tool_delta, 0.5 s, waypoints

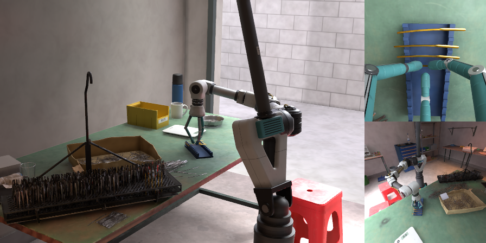R 83 798 2471, -2 100 -2, 97 2 -22, 12, tips 0 -13 199, 11 6 199, -11 7 199. Base. Camera 843, 0 27 96, 100 -1 0

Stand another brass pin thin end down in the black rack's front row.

R502499513498502500500i500500500m500500500 B500500500
